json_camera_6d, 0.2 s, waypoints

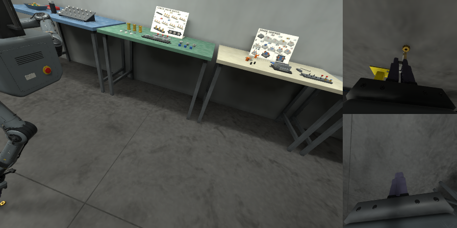R -1277 -412 1199, -16 76 63, -27 -64 72, 0. L -1116 524 910, -34 91 26, 91 38 -14, 12. Base. Camera 1232, 16 -76 -63
{"right": {"position": [-1.277, -0.412, 1.199], "rotation": [-0.949, 0.059, -0.309, -0.272, -0.644, 0.715], "gripper": 0.000}, "left": {"position": [-1.116, 0.524, 0.910], "rotation": [0.227, -0.185, 0.956, 0.913, 0.382, -0.143], "gripper": 0.012}, "base": [0.000, 0.000, 0.000]}

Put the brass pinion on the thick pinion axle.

{"right": {"position": [-1.277, -0.412, 1.199], "rotation": [-0.949, 0.059, -0.309, -0.273, -0.644, 0.715], "gripper": 0.000}, "left": {"position": [-1.114, 0.515, 0.899], "rotation": [0.227, -0.184, 0.956, 0.913, 0.381, -0.143], "gripper": 0.000}, "base": [0.000, 0.000, 0.000]}
